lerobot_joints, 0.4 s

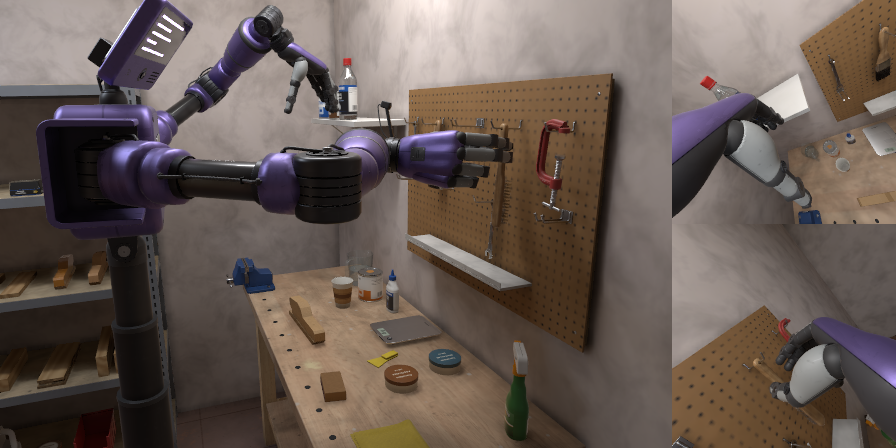R joints 89 45 -88 110 1 -104 169, 945 -429 686, 99 -2 -14, -1 -99 11, 44, tips 26 47 217, 41 117 219, 11 116 219, -17 71 114, -37 68 104. L joints 123 48 -80 105 85 -105 67, 689 351 806, 0 0 -100, -97 -25 0, 168, tips 26 18 216, 37 -182 218, 7 -183 219, -22 -184 213, -49 -181 180. Torso joints 731. Camera 177 -1476 811, 30 92 -24, 95 -32 -3
{"right_j1.pos": 88.9, "right_j2.pos": 44.9, "right_j3.pos": -87.7, "right_j4.pos": 110.5, "right_j5.pos": 1.4, "right_j6.pos": -103.6, "right_j7.pos": 169.4, "right_grip.pos": 26, "right_thumb_x.pos": 26.3, "right_thumb_y.pos": 46.7, "right_thumb_z.pos": 217.3, "right_index_x.pos": 40.9, "right_index_y.pos": 116.8, "right_index_z.pos": 218.9, "right_middle_x.pos": 10.6, "right_middle_y.pos": 116.4, "right_middle_z.pos": 218.9, "right_ring_x.pos": -17.3, "right_ring_y.pos": 70.6, "right_ring_z.pos": 114.1, "right_little_x.pos": -37.5, "right_little_y.pos": 68.3, "right_little_z.pos": 103.9, "left_j1.pos": 123.4, "left_j2.pos": 47.6, "left_j3.pos": -79.9, "left_j4.pos": 104.5, "left_j5.pos": 84.6, "left_j6.pos": -105.3, "left_j7.pos": 67.4, "left_grip.pos": 100, "left_thumb_x.pos": 26.3, "left_thumb_y.pos": 18.5, "left_thumb_z.pos": 216.2, "left_index_x.pos": 36.8, "left_index_y.pos": -182.4, "left_index_z.pos": 218.3, "left_middle_x.pos": 7.0, "left_middle_y.pos": -183.0, "left_middle_z.pos": 219.2, "left_ring_x.pos": -21.9, "left_ring_y.pos": -184.0, "left_ring_z.pos": 212.7, "left_little_x.pos": -49.1, "left_little_y.pos": -180.8, "left_little_z.pos": 180.0, "t1.pos": 731.3}

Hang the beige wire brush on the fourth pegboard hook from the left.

{"right_j1.pos": 80.5, "right_j2.pos": 49.1, "right_j3.pos": -74.6, "right_j4.pos": 120.4, "right_j5.pos": 1.3, "right_j6.pos": -105.5, "right_j7.pos": 159.9, "right_grip.pos": 26, "right_thumb_x.pos": 26.2, "right_thumb_y.pos": 46.9, "right_thumb_z.pos": 217.3, "right_index_x.pos": 40.8, "right_index_y.pos": 116.1, "right_index_z.pos": 218.9, "right_middle_x.pos": 10.4, "right_middle_y.pos": 116.4, "right_middle_z.pos": 218.8, "right_ring_x.pos": -17.3, "right_ring_y.pos": 70.6, "right_ring_z.pos": 115.1, "right_little_x.pos": -36.9, "right_little_y.pos": 68.4, "right_little_z.pos": 103.9, "left_j1.pos": 123.4, "left_j2.pos": 47.6, "left_j3.pos": -79.9, "left_j4.pos": 104.6, "left_j5.pos": 84.6, "left_j6.pos": -105.3, "left_j7.pos": 67.4, "left_grip.pos": 100, "left_thumb_x.pos": 26.3, "left_thumb_y.pos": 18.5, "left_thumb_z.pos": 216.2, "left_index_x.pos": 36.9, "left_index_y.pos": -182.4, "left_index_z.pos": 218.3, "left_middle_x.pos": 7.0, "left_middle_y.pos": -183.0, "left_middle_z.pos": 219.2, "left_ring_x.pos": -21.9, "left_ring_y.pos": -184.0, "left_ring_z.pos": 212.7, "left_little_x.pos": -49.1, "left_little_y.pos": -180.7, "left_little_z.pos": 180.0, "t1.pos": 731.7}
